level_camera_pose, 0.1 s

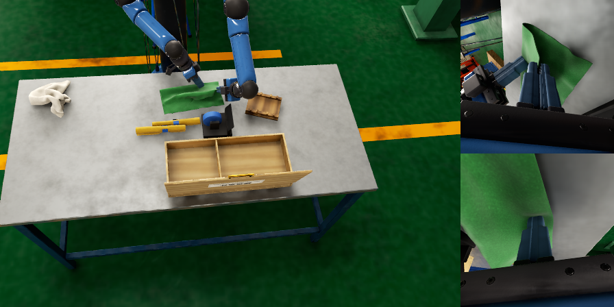R -29 1432 1139, 50 86 -11, -17 22 96, 0. L 62 1386 1078, -47 71 53, 13 65 -75, 3. Base. Camera 2312, 7 88 48, 100 -8 0
R493858535550586489483522596000 L515846520453571553513565425003 B500500500

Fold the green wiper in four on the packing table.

R493860535549586490483521596000 L516846519453571553513565425005
